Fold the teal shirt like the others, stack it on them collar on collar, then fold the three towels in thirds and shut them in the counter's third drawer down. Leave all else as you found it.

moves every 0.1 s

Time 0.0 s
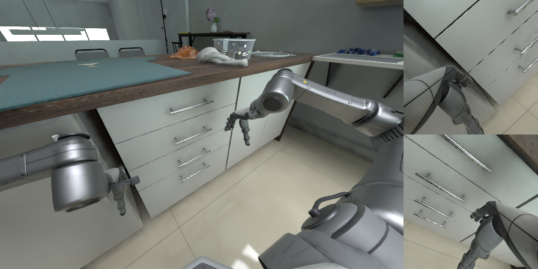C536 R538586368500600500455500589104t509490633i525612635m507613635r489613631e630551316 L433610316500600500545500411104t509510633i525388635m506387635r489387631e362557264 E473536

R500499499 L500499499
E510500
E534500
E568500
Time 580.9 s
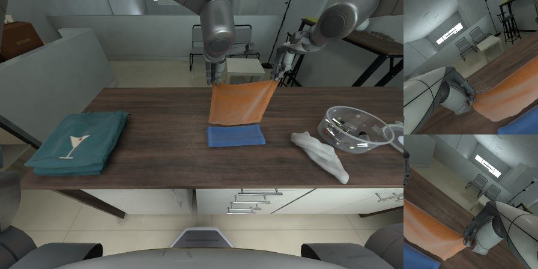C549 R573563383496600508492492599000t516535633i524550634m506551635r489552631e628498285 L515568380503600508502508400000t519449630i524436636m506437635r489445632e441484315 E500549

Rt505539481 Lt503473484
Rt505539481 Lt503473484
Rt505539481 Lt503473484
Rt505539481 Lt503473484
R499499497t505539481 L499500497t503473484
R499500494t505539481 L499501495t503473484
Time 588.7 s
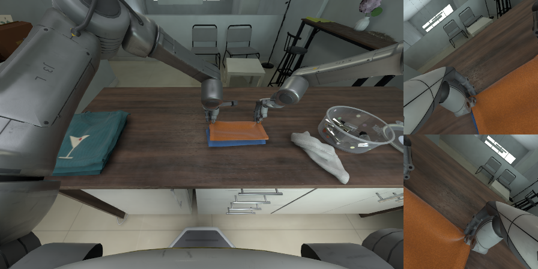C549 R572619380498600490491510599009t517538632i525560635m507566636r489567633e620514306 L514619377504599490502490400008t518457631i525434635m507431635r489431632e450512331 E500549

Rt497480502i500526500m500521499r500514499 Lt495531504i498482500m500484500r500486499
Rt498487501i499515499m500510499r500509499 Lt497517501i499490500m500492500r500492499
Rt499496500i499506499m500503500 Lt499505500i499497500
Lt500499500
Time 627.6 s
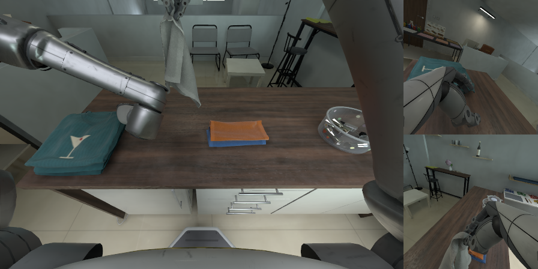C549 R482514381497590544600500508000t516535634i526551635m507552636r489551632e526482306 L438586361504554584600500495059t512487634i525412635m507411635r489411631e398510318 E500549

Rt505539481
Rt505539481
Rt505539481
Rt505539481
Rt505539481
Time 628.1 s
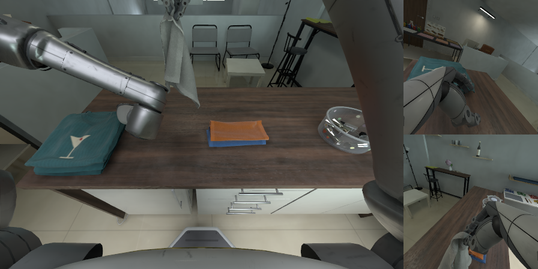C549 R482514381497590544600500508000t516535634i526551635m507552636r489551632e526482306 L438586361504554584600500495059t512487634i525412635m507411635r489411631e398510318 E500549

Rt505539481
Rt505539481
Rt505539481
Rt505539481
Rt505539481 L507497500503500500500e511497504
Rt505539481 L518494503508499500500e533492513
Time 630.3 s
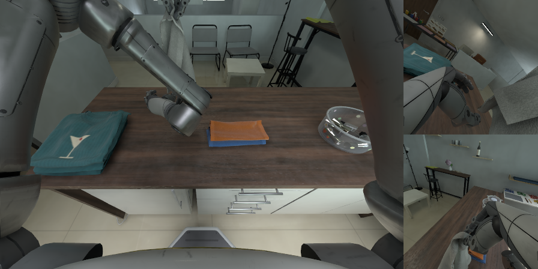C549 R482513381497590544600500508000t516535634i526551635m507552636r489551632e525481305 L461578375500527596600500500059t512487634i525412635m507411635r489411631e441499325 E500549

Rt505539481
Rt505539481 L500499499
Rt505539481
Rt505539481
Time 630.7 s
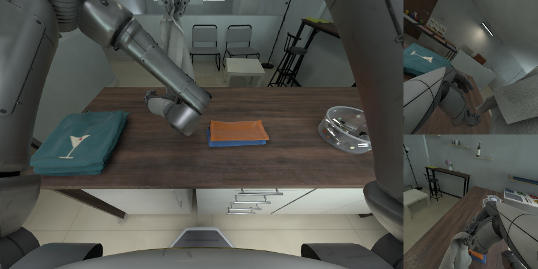C549 R482513381497590544600500508000t516535634i526551635m507552636r489551632e525481305 L461578375500527596600500500059t512487634i525412635m507411635r489411631e441499325 E500549

Rt505539481
Rt505539481
Rt505539481
Rt505539481
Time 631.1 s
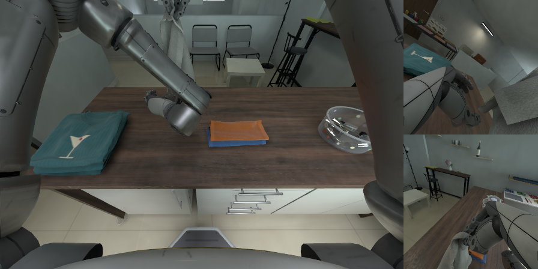C549 R482513381497590544600500508000t516535634i526551635m507552636r489551632e525481305 L461578375500527596600500500059t512487634i525412635m507411635r489411631e441499325 E500549

Rt505539481
Rt505539481
Rt505539481
Rt505539481
Rt505539481
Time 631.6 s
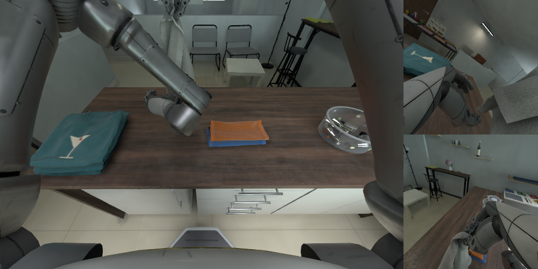C549 R482513381497590544600500508000t516535634i526551635m507552636r489551632e525481305 L461578375500527596600500500059t512487634i525412635m507411635r489411631e441499325 E500549

Rt505539481
Rt505539481
Rt505539481
Rt505539481
Rt505539481
Rt505539481
Rt505539481
Rt505539481
Rt505539481
Rt505539481 L501499502
Rt505539481 L502500509
Rt505539481 L502501514
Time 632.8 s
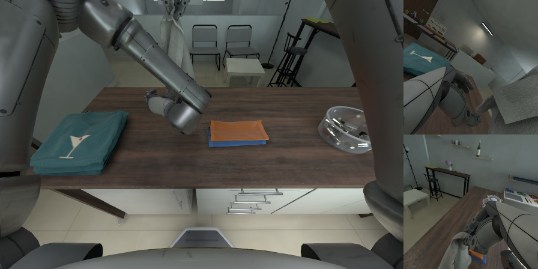C549 R482513381497590544600500508000t516535634i526551635m507552636r489551632e525481305 L461578377500527596600500500059t512487634i525412635m507411635r489411631e441499325 E500549

Rt505539481 L502502515
Rt505539481 L501502514
Rt505539481 L502501514
Rt505539481 L502500515
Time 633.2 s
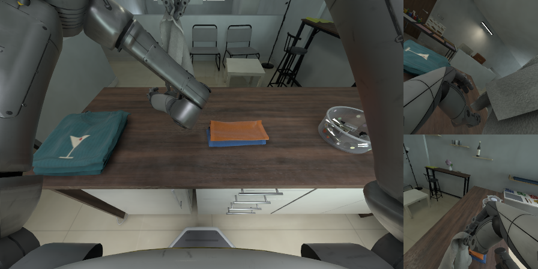C549 R482513381497590544600500508000t516535634i526551635m507552636r489551632e525481305 L461579383500527596600500500059t512487634i525412635m507411635r489411631e441501326 E500549

Rt505539481 L502501515
Rt505539481 L502501514
Rt505539481 L502501514
Rt505539481 L502501510
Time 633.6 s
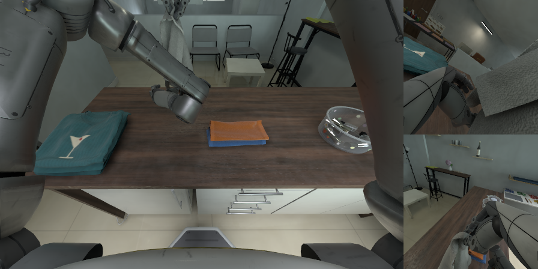C549 R482513381497590544600500508000t516535634i526551635m507552636r489551632e525481305 L462580390500527596600500500059t512487634i525412635m507411635r489411631e441503327 E500549

Rt505539481 L501500504
Rt505539481
Rt505539481
Rt505539481
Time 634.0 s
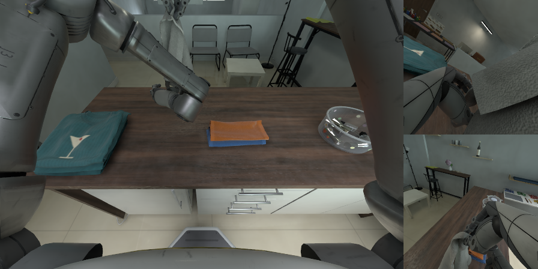C549 R482513381497590544600500508000t516535634i526551635m507552636r489551632e525481305 L462581392500527596600500500059t512487634i525412635m507411635r489411631e441504327 E500549

Rt505539481
Rt505539481
Rt505539481 Lt500498500i500502500m500502500r500502500
Rt505539481 Lt501495500i500505500m500505500r500505500
Rt505539481 Li500505500
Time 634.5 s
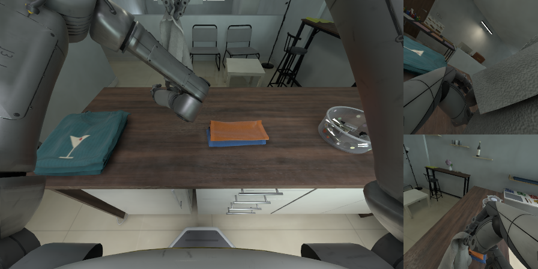C549 R482513381497590544600500508000t516535634i526551635m507552636r489551632e525481305 L462581392500527596600500500053t513484634i525415635m507415635r489414631e441504327 E500549

Rt505539481 Lt501495500i500505500m500505500r500505500
Rt505539481 Lt501496500i500505500m500504500r500505500
Rt505539481 Lt501496500i500505500m500504500
Rt505539481 Lt501497500i500505500m500504500r500504500
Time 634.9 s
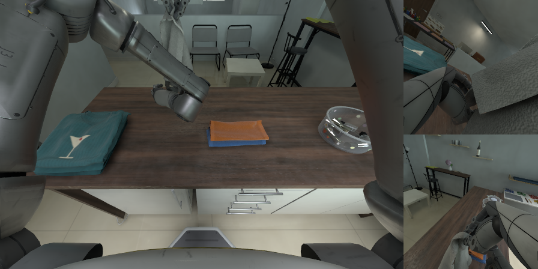C549 R482513381497590544600500508000t516535634i526551635m507552636r489551632e525481305 L462581392500527596600500500043t514479634i525420635m507419635r489419631e441503327 E500549

Rt505539481 Lt501497500i500505500m500504500r500504500
Rt505539481 Lt501496500i500505500m500504500r500504500
Rt505539481 Li500505500m500504500r500504500
Rt505539481 Lt501496500i500505500m500504500r500504500
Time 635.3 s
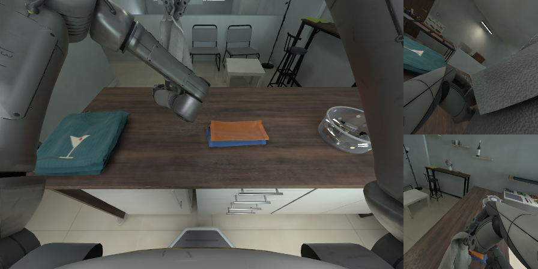C549 R482513381497590544600500508000t516535634i526551635m507552636r489551632e525481305 L462581392500527596600500500033t514475634i525427635m507425635r489425631e441503327 E500549

Rt505539481 Lt501496500i500505500m500504500r500504500
Rt505539481 Li500505500m500504500r500504500
Rt505539481 Lt501496500i500505500m500504500r500504500
Rt505539481 Li500505500m500504500r500504500
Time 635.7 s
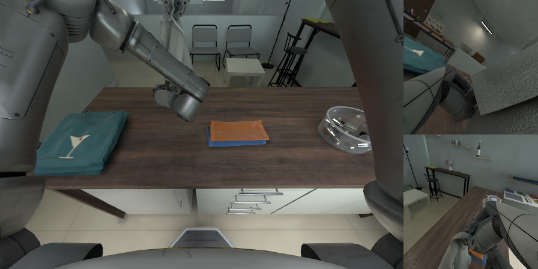C549 R482513381497590544600500508000t516535634i526551635m507552636r489551632e525481305 L462581392500527596600500500023t515471634i525434636m507430635r489430631e441503327 E500549

Rt505539481 Lt501496500i500505500m500504500r500504500
Rt505539481 Lt501496500i500506500m500504500r500504500
Rt505539481 Li500506500m500504500r500504500
Rt505539481 Lt501496500i500506499m500504500r500504500
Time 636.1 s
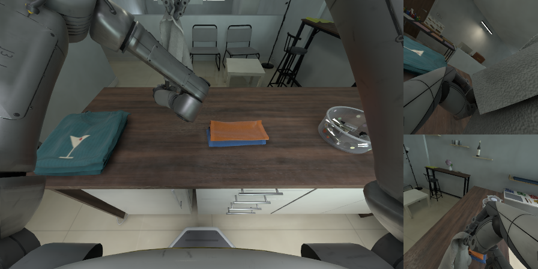C549 R482513381497590544600500508000t516535634i526551635m507552636r489551632e525481305 L462581392500527596600500500012t516466634i525441636m507435635r489435631e441503327 E500549

Rt505539481 Li500506499m500504500r500504500
Rt505539481 Lt501496500i500504500m500504500r500504500
Rt505539481 Lt501496500i500504500m500504500r500504500
Rt505539481 Li500504499m500505500r500504500
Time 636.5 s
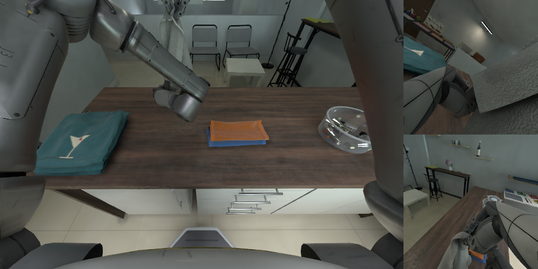C549 R482513381497590544600500508000t516535634i526551635m507552636r489551632e525481305 L462581392500527596600500500004t516463634i525445636m507440635r489440631e441503327 E500549

Rt505539481 Lt501496500m500505500r500504500
Rt505539481 Lt501495500m500505500r500504500
Rt505539481 Lt501494500m500505500r500504500
Rt505539481 Lt501493500m500505500r500504500
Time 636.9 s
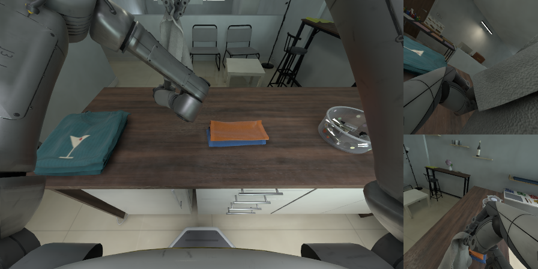C549 R482513381497590544600500508000t516535634i526551635m507552636r489551632e525481305 L462581392500527596600500500000t516462635i526446635m507445636r489445631e441503327 E500549

Rt505539481 Lt501496499i499501500m500501499r500505500
Rt505539481 Lt502479492i496510496m499506496
Rt505539481 Lt505464484i494519492m499511494
Rt505539481 Lt506456476i493525488m499514493
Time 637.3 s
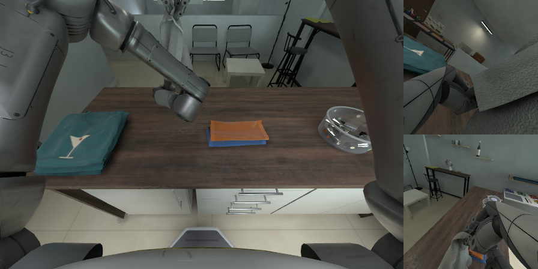C549 R482513381497590544600500508000t516535634i526551635m507552636r489551632e525481305 L462581392500527596600500500000t517459635i526446636m507447635r489449631e441503327 E500549

Rt505539481 Lt506457476
Rt505539481 Lt506457476
Rt505539481 Lt506457477
Rt505539481 Lt506458477
